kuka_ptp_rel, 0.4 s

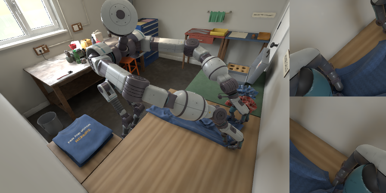R joints 124 19 -121 61 77 -38 54, 1007 -97 22, 1 1 -100, 100 6 1, 1, tips 22 49 151, 29 71 153, 6 70 153. L joints 118 26 -108 61 77 -38 33, 1004 123 21, 3 -1 -100, -97 25 -3, 7, tips 22 -48 150, 30 -73 152, 6 -78 153. Torso joints 396. Base. Camera 928 -726 797, -51 59 -63, 79 60 -8

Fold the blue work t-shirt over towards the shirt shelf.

R: GRIP(0.0)
R: SET_thumb({thumb_x 0.1, thumb_y 1.5, thumb_z 0.2})
R: SET_index({index_x 0.4, index_y -1.2, index_z 0.0})
L: PTP_REL {A1 0.03, A2 0.32, A3 -0.22, A4 0.67, A5 -1.30, A6 0.60, A7 1.09}
L: GRIP(0.0)
L: SET_thumb({thumb_x -0.4, thumb_y -2.7, thumb_z -0.5})
L: SET_index({index_x 0.0, index_y 2.3, index_z 0.2})
L: SET_middle({middle_x 0.0, middle_y 1.7, middle_z 0.2})
